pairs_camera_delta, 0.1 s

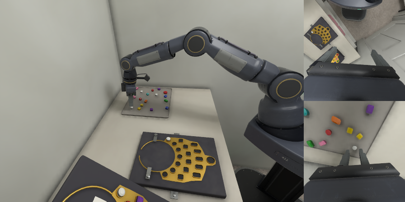R -116 6 829, -5 83 55, 21 55 -81, 29. L 363 -33 108, 5 82 57, 64 41 -65, 110. Base. Camera 518, -5 -82 -57

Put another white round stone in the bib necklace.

R: position x=+1 y=+8 z=+5 | L: position x=+0 y=+0 z=+0 rotation rx=+0.0 ry=+0.0 rz=+0.1 | base forward=+0 left=+0 turn_left=+0.0
